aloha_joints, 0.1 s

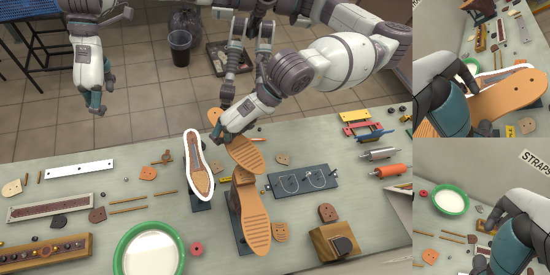R joints 152 58 -89 77 88 -79 17, 854 -458 376, 0 0 -100, 100 5 0, 30, tips 24 24 133, 24 93 135, 9 54 92. L joints 142 20 -88 76 99 -64 6, 861 -106 279, 0 1 -100, -62 79 1, 33, tips 23 -22 139, 24 -95 141, 9 -55 79. Torso joints 276. Base. Camera 1247 -159 909, -51 -3 -86, -12 99 3
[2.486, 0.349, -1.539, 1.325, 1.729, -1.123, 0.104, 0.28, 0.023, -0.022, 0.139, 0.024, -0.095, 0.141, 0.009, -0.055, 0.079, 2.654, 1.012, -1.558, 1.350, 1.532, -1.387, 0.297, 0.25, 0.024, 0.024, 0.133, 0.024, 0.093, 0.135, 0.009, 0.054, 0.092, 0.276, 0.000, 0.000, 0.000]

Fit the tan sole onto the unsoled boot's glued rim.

[2.436, 0.231, -1.491, 1.152, 1.780, -1.140, -0.113, 0.15, 0.023, -0.032, 0.137, 0.025, -0.083, 0.138, 0.008, -0.056, 0.080, 2.653, 1.012, -1.557, 1.350, 1.533, -1.387, 0.297, 0.25, 0.024, 0.023, 0.133, 0.024, 0.093, 0.135, 0.009, 0.054, 0.093, 0.276, 0.000, 0.000, 0.000]
